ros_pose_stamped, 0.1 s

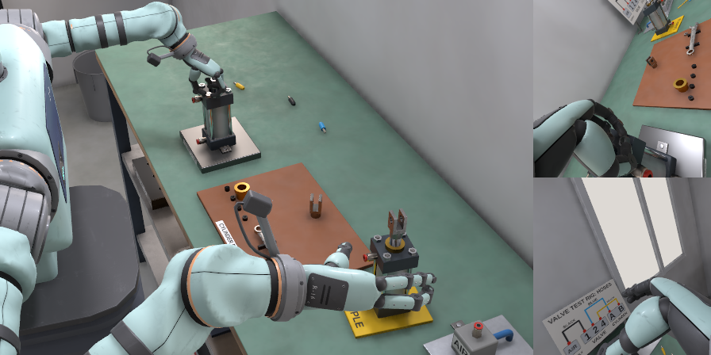R 410 -418 491, 72 57 -39, 63 -77 4, 81, tips 13 -10 103, 18 89 104, 3 90 105. L 368 487 163, 1 -1 -100, -90 43 -1, 3, tips 13 -27 91, 17 -48 92, 6 -37 59. Base. Camera 161 -938 1066, 18 76 -62, 97 -25 -3
right_pose: {position: {x: 0.4098, y: -0.4180, z: 0.4912}, orientation: {x: -0.781, y: -0.290, z: -0.527, w: 0.169}}
right_gripper: {position: 0.0806}
right_thumb: {thumb_x: 0.0126, thumb_y: -0.0103, thumb_z: 0.1033}
right_index: {index_x: 0.0178, index_y: 0.0890, index_z: 0.1043}
right_middle: {middle_x: 0.0034, middle_y: 0.0896, middle_z: 0.1053}
left_pose: {position: {x: 0.3680, y: 0.4868, z: 0.1628}, orientation: {x: -0.533, y: 0.846, z: -0.004, w: 0.001}}
left_gripper: {position: 0.0029}
left_thumb: {thumb_x: 0.0132, thumb_y: -0.0272, thumb_z: 0.0908}
left_index: {index_x: 0.0168, index_y: -0.0482, index_z: 0.0921}
left_middle: {middle_x: 0.0057, middle_y: -0.0372, middle_z: 0.0588}
base: {forward: 0.0000, left: 0.0000, turn_left: 0.000}

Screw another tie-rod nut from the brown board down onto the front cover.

right_pose: {position: {x: 0.4099, y: -0.4179, z: 0.4912}, orientation: {x: -0.781, y: -0.290, z: -0.527, w: 0.169}}
left_pose: {position: {x: 0.3682, y: 0.4870, z: 0.1620}, orientation: {x: -0.532, y: 0.846, z: -0.003, w: 0.000}}
left_gripper: {position: 0.0000}
left_thumb: {thumb_x: 0.0119, thumb_y: -0.0366, thumb_z: 0.0877}
left_index: {index_x: 0.0177, index_y: -0.0391, index_z: 0.0880}
left_middle: {middle_x: 0.0057, middle_y: -0.0372, middle_z: 0.0580}
